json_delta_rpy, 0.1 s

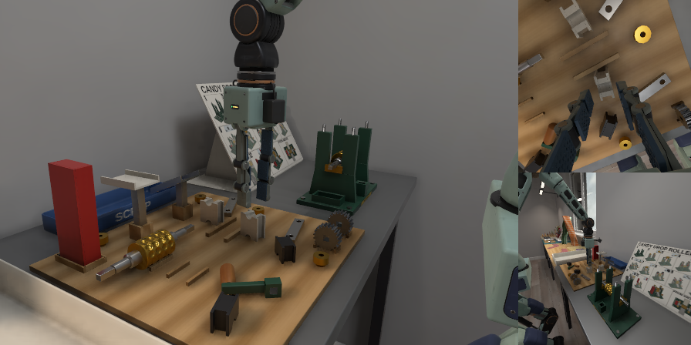R 457 12 98, -1 0 -100, -23 -97 0, 37. Base. Camera 150 548 312, 47 -84 -28, -87 -49 3

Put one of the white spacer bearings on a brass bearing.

{}
